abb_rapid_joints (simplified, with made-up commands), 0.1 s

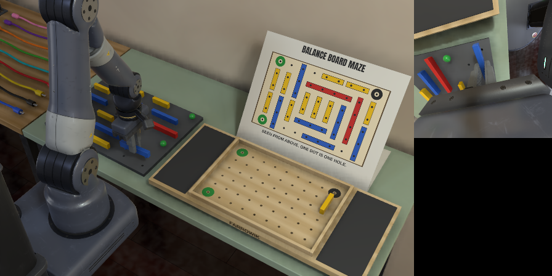R joints -11 25 124 0 31 97, 326 50 77, -1 0 -100, -100 -6 1, 11. Torso joints 525. Base. Camera -458 -754 1130, 60 42 -68, 56 -83 -2
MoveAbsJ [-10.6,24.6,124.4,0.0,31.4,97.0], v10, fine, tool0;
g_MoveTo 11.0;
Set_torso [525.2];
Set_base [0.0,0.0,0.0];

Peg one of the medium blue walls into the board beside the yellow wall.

MoveAbsJ [-2.0,20.5,124.1,-0.2,35.8,80.9], v400, fine, tool0;
g_MoveTo 0.0;
Set_base [-0.2,-0.1,0.0];
